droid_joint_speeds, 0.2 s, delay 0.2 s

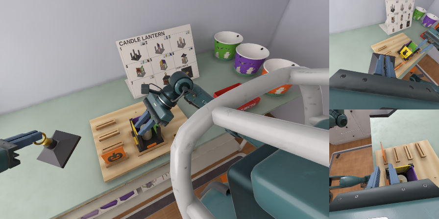R joints 58 12 -39 103 -102 88 -21, 437 65 965, 1 74 -67, 100 1 2, 24. L joints 41 53 10 106 -89 96 -16, 473 339 1065, 59 -58 -55, -70 -71 0, 5. Torso joints 278. Camera 97 124 1428, 61 -28 -74, -45 -89 -3

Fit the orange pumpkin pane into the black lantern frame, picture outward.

[0.05, -0.42, -0.29, -0.42, -0.27, -0.31, 0.03, 0.78, 0.00, 0.00, 0.00, 0.00, 0.00, 0.00, 0.00, 1.00, 0.000]
